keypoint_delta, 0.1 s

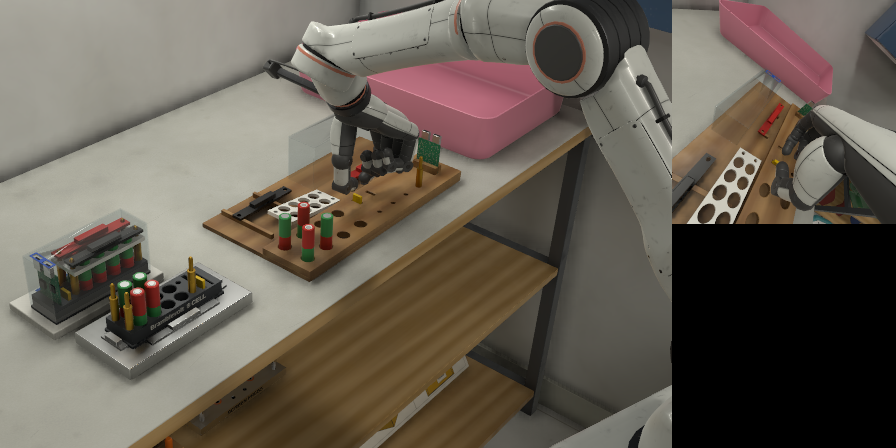R 65 781 1329, -4 100 -6, 63 7 77, 4, tips 25 48 155, 26 85 157, 9 61 105, -14 57 94, -31 56 84. Camera 1604, 2 54 84, 100 -4 0

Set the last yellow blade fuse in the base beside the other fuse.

R499502500498499497504500504t500500500i500500501m500500500r500500500l500500500
